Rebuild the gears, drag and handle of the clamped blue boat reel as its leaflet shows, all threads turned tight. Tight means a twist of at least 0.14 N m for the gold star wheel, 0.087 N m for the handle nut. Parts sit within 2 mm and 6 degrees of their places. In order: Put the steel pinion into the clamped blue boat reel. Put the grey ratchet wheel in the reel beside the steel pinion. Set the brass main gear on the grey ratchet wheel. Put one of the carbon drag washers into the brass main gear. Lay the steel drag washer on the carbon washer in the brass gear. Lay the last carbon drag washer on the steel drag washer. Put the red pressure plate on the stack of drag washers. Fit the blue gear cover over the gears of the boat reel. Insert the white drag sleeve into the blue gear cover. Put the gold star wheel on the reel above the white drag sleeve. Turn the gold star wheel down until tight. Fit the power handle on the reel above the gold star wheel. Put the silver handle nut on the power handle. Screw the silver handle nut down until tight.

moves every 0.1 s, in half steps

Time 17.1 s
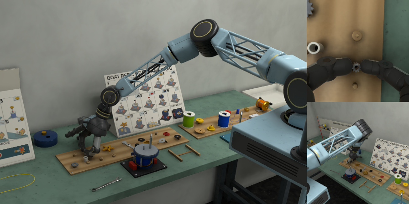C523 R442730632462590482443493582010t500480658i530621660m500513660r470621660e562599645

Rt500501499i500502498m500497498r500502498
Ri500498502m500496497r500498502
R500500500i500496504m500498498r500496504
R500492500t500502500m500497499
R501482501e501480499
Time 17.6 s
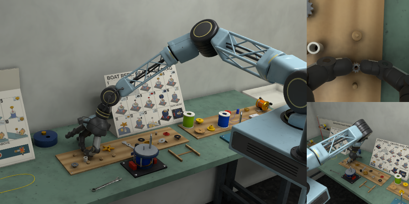C523 R442729632462590482443493582009t500480657i530617663m500513659r470617663e562598645

R506478500
R514478494500504500500
R534478490500510500500
R553472487500516500500
R567470483500520500500
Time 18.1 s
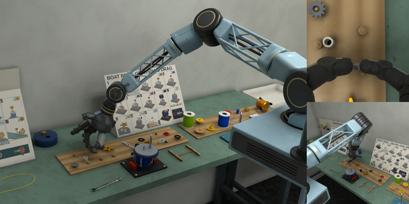C523 R449723630460590485449492586009t500480658i530616665m500513660r470616665e565585644

R573470480500522500500
R577470479499524499500e499390460
R578468477500524497500t500503499i500500499m500496499r500500499e491392448
R577470479500522497500i500499501m500495498r500499501
R571472479500520497500t500504499i500498501r500498501
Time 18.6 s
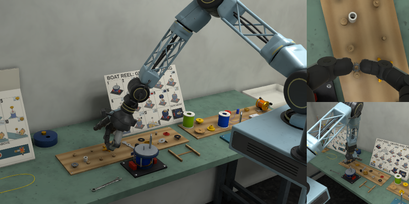C523 R469715625457590494469492595009t500481658i530613667m500512660r470613667e562555631

R566474482500520497500i500499500r500499500
R567472481501520499500m500495497
R573470480501522499500i500502499r500502499
R577468479501524499500
R579470480500524497500
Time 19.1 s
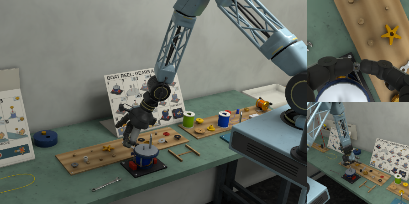C523 R489706620457590502489492599008t500481658i530608670m500512660r470608670e552534603

R570474483500522497500
R550488487501516499500
R528500490501508499500
R510504495i500501499m500495498r500501499
R503502500t500502499i500502498m500497499r500502498
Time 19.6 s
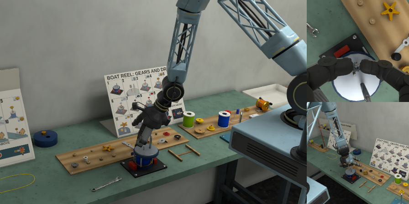C523 R501703617458590508502492600008t500481658i530610669m500512660r470610669e550528593

Ri500504497r500504497
Ri500507495r500507495
Ri500508494m500496498r500508494
Ri500507495r500507495
R507502501500496500500
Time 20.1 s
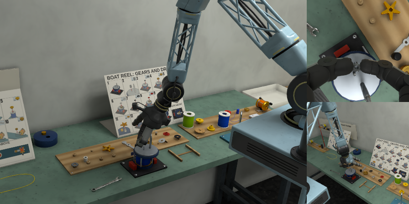C523 R501703617458590508502492600008t500481658i530611668m500513661r470611668e550528593

R516504501500488500500
R520504499500484500500
R521504498499484501500
R515508498499488501500
R507514501m500495498
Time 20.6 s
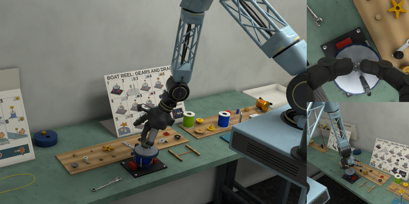C523 R505705616457590503490492599008t500481658i530616665m500513661r470616665e553529598

R500516500m500496498
R500516500e490512505
R500516500e490512505
R501516501e489514503
R500516500e489512500
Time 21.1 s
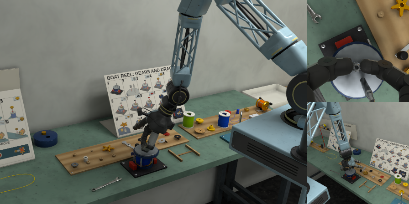C523 R505709617457590502489493599008t500481658i530616665m500513661r470616665e550533599

R500514500e489512500
R500510500t500501499m500498499e492508500
Rt500499500m500500501e497504500
Rm500501500
Rt500499500m500501500
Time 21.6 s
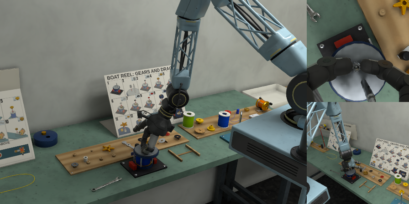C523 R505711616457590502489492599010t500480658i530616665m500513661r470616665e548535599

Rt500499500m500501499
Rt500498500m500502500
Rt500494500i500502499m500507500r500502499
Ri500505496m500508500r500505496
Rt500497500i500506495m500506499r500506495
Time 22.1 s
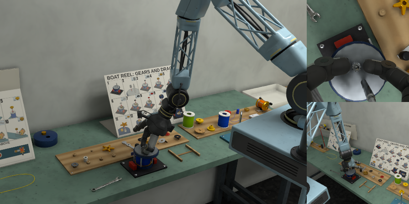C523 R505711616457590502489492599020t500476658i530617664m500519661r470617664e548535599

hold
Rt500501500i500505496r500505496
hold
Ri500503497r500503497
Rt500501500
Ri500503497r500503497
Ri500504496r500504496
Rt500499500m500501500
R499486499501500499500t500496500m500504500
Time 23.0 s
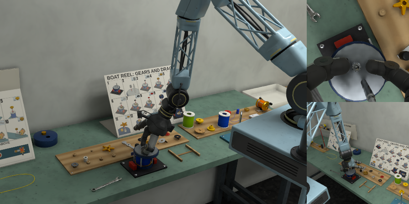C523 R505711616457590502489492599023t500476658i530622660m500522660r470622660e548535599

R493470499501498499500t500494500m500506500
R470474494501490493500i500503497r500503497
R440494488502482489500
R419512485504476484500m500501500
R412520481505474483500
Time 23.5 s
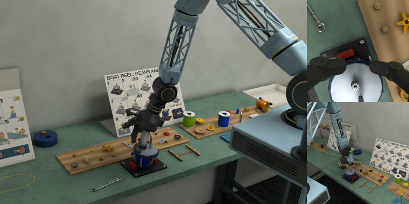C523 R494709614464593500477492597034t500471658i530621660m500528660r470621660e551534602

R410520485505474486500e523562593
R407522485504474484500i500503497r500503497e518580596
R403524484505472483500
R399524480505470483500
R396526477505468483500i500503497r500503497e457602523
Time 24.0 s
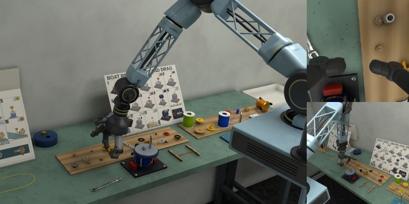C523 R468715609480598497451493587035t500470658i530620661m500528660r470620661e552556622

R394528478506468481500e440604497
R396528477506470481500i500503497r500503497e431602474
R401528477505472483500i500503497r500503497e431598460
R413524482505474486500i500503497r500503497e433588452
R443526488505482491500i500507494r500506494
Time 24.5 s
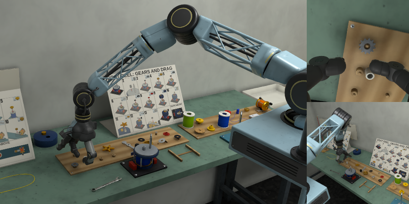C523 R442722604499600498429500570035t500470658i530618663m500528660r470618663e535583616

R471524493504492496500
R491514497
Ri500503497
R501500501
hold
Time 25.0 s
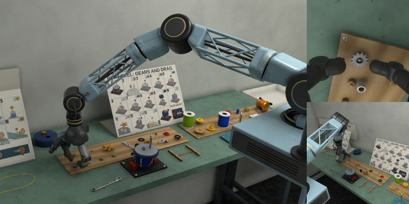C523 R438725603501600500426501567035t500470658i530624657m500528660r470619662e531589613

R500502500
R499510501
R497518503t500502500m500498500
R497514503t500505500m500495500
hold
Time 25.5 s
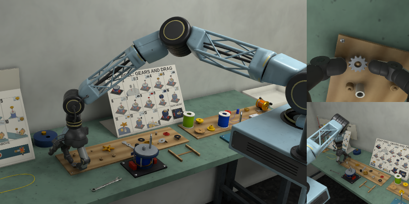C523 R438728604501600500426501567031t500471658i530625657m500526660r470619662e531591613

Rt500504500m500495500
Rt500503500m500495500
Rt500503500m500495500
Rt500503500m500495500
Rt500500499i500499501m500498499
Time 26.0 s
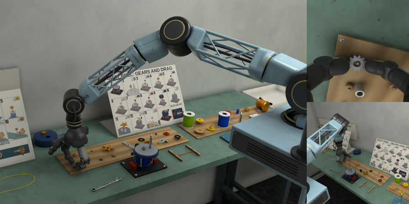C523 R437728604500600500426500567022t500476658i530625657m500520661r470619662e531591613

Rt500501498i500493506m500495497r500502498
Rr500498501
Rt500503499i500492506m500495498r500496503
R500490500i500492506r500497503
R503480500t500504499i500492506r500499501
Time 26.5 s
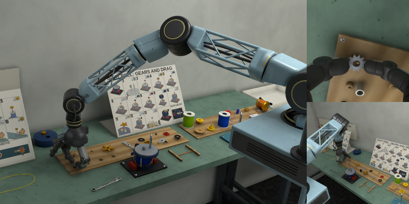C523 R437727604500600500426500567021t500475658i530614665m500519660r470612668e531591613

R509476503i500492505
R520476505500502500500i500492505r500499500
R540470510500508500500i500492505m500495498r500499501
R561462516500512500500i500492504
R583458520500514500500i500494503r500496502e549418529
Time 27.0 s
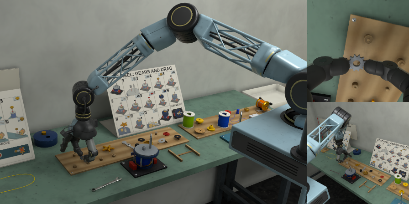C523 R448719606500600500431500572021t500475658i530602673m500519660r470612668e537580617

R591454522499516499500r500498501e555412526
R593452521499516499500
R594452522499516499500r500496502
R594452522499516499500
R594450522499516499500e563422512
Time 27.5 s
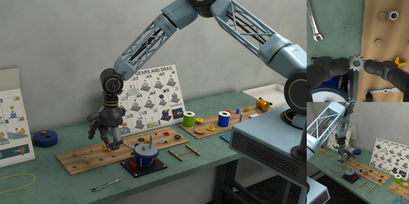C523 R473706612499600500442499582021t500475658i530600673m500519660r470605671e553557623

R593450521499516499500r500495502
R593452521499518499500
R594454522500518497500
R594452522500516497500e566434499
R594452522499516499500e569434496
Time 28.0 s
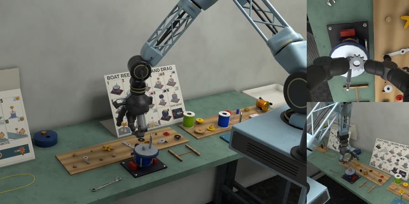C523 R499693618499600501456499590021t500475658i530600673m500519660r470601673e571536624

R591456522499516499500e571440495
R586470522499514499500e561454496
R573488519500512497500
R543512510500508497500
R516528504
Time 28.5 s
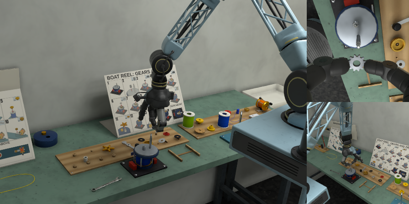C523 R517689622500600500466499594021t500475658i530600673m500519660r470601673e584525623

R501522501
hold
hold
hold
R486508498
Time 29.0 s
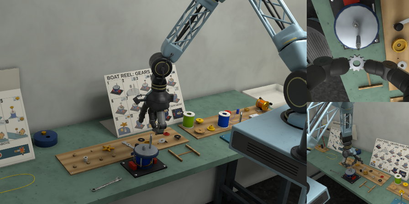C523 R517692622500600500466500594021t500475658i530600673m500519660r470601673e582527624

R476516494
R479520494
R489522498
R497522500
R500524500
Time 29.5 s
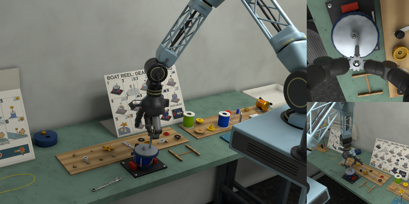C523 R513697621500600500466500594021t500475658i530600673m500519660r470601673e577532625

R500530500e480516501
R500536500e477520501
R500544500e475526504
R500548500e472530504
R501544499e472528504
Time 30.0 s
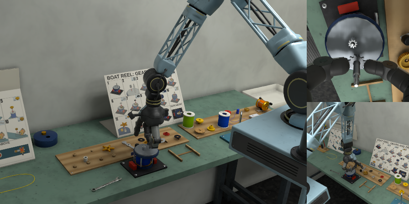C523 R513707621500600500466500594021t500475658i530600673m500519660r470601673e571539626

R500536500t500503499m500496499r500499501e477522501
R500520500t500501500m500499500r500500501e486512501
Rt500499500m500501500r500500499e496504499
Rr500500499
Rt500498500m500502500
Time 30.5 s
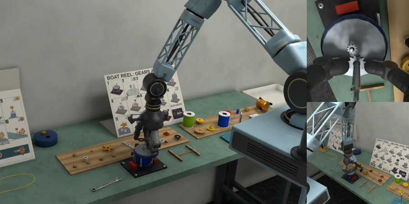C523 R513712621500600500466500594022t500475658i530600673m500520660r470600673e568542626

Rt500498500r500501500
Rt500496500m500504500
Rt500495500
hold
Rt500497500
Rt500499500
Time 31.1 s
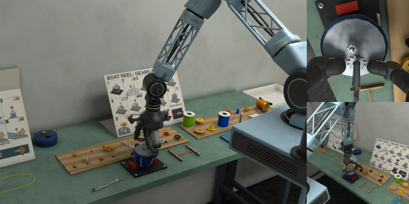C523 R513712621500600500466500594030t500471658i530600673m500524660r470601673e568542626

Rt500501500
Rt500502500
hold
Ri500503498r500503498
R500496500t500499500i500513492m500503500r500513492
R500478500t500496500i500515491m500507500r500515490
R500456500t500492500i500514491m500510500r500514491
R501436501t500491503i500511492m500511504r500510493e537458493
